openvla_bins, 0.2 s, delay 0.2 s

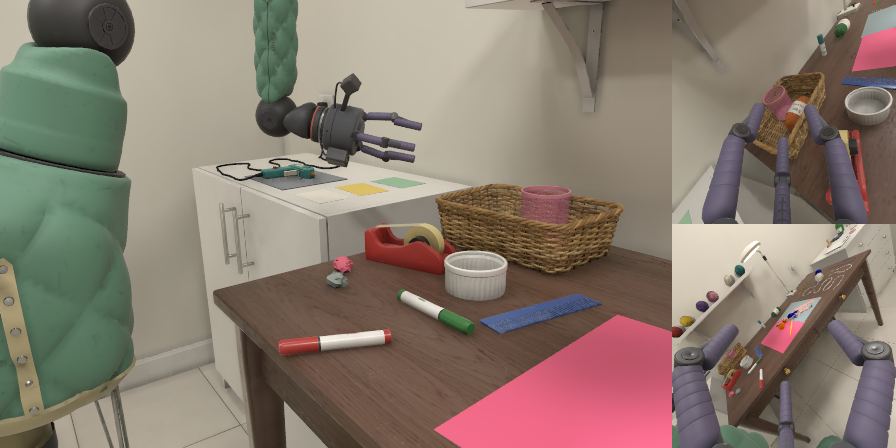R -322 -39 204, 100 5 -2, -4 37 -93, 102. L 127 -137 910, 95 23 -19, -25 29 -92, 52. Camera 321, -4 -96 -27

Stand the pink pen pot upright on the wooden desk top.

128 128 128 128 128 128 255 162 138 127 86 101 153 129
